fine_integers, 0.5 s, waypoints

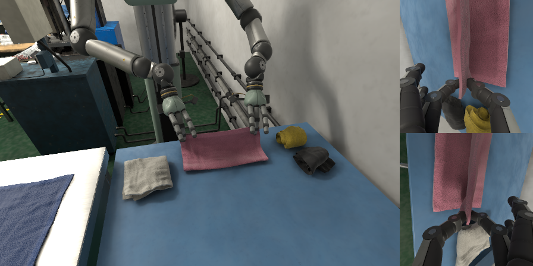R 625 41 912, 62 15 -77, 75 17 63, 0, tips 0 -7 145, 23 78 145, 0 10 148, -23 78 145. L 646 308 912, 62 -15 -77, -75 20 -63, 0, tips 0 8 145, 23 -78 145, 0 -9 147, -23 -78 145. Base. Camera 1197 2 1378, -77 14 -62, 20 98 -2
62458,4136,91157,16313,20545,7423,0,0,-719,14508,2303,7782,14495,0,959,14775,-2303,7772,14523,64637,30785,91187,-16036,20710,-7303,0,0,766,14546,2303,-7756,14512,0,-855,14705,-2303,-7761,14537,0,0,0

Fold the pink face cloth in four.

61292,4065,87559,16226,20423,7580,0,0,1775,13037,2303,7763,14502,0,-2923,12261,-2303,7765,14529,63427,30795,87512,-15980,20596,-7522,0,0,-1816,13015,2303,-7811,14529,0,2885,12257,-2303,-7728,14551,-4,0,0
